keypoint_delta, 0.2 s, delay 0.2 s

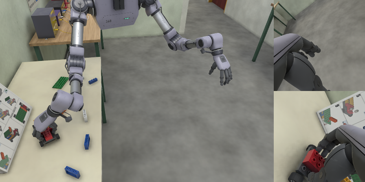R -439 796 660, -16 97 19, -79 -1 -61, 43, tips 15 17 124, 23 76 125, 5 75 125, -11 41 63, -27 37 57. L 473 712 1016, 0 100 0, -40 0 92, 96, tips 15 12 123, 26 -105 124, 5 -106 125, -16 -106 122, -40 -102 103. Base. Camera 846, 0 62 78, 100 0 0

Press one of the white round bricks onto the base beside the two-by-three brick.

R500479499495500498503500504t500501500i500499500m500500500r500499503l500501502 L500500500 B500500500
